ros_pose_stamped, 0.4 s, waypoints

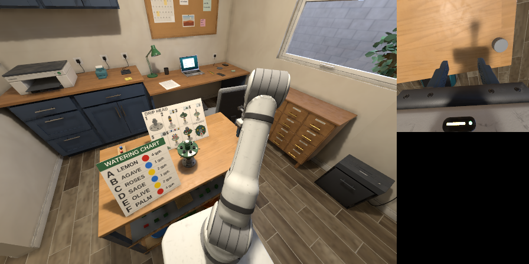R 481 -372 147, 1 0 -100, 1 -100 0, 55. Base. Camera 1 120 743, 68 -27 -68, -36 -93 0
pose: {position: {x: 0.4809, y: -0.3725, z: 0.1472}, orientation: {x: -1.000, y: -0.004, z: -0.004, w: 0.002}}
gripper: {position: 0.0545}
base: {forward: 0.0000, left: 0.0000, turn_left: 0.000}

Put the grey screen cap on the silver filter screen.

pose: {position: {x: 0.4764, y: -0.4641, z: 0.0903}, orientation: {x: -0.967, y: -0.255, z: -0.003, w: -0.003}}
base: {forward: 0.0001, left: 0.0000, turn_left: 0.000}
